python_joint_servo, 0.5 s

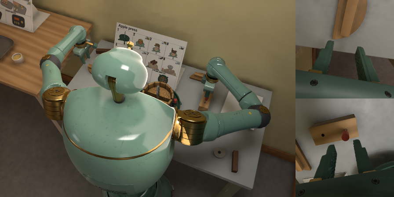R joints 60 60 -62 108 107 -110 -1, 445 -322 907, 1 0 -100, -98 18 -1, 30. L joints 72 39 -71 48 102 -96 -68, 585 408 848, -1 1 -100, -97 25 1, 38. Torso joints 338. Base. Camera -357 -201 2015, 53 13 -84, 21 -98 -2
right.servo_j([1.041, 1.047, -1.076, 1.879, 1.870, -1.922, -0.013])
right.gripper.move(0.030)
left.servo_j([1.257, 0.678, -1.235, 0.839, 1.786, -1.673, -1.183])
left.gripper.move(0.038)
torso.move(0.338)
base.move(0.000, 0.000, 0.000)

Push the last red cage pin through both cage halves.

right.servo_j([0.977, 1.036, -1.075, 1.851, 1.786, -1.850, -0.064])
right.gripper.move(0.036)
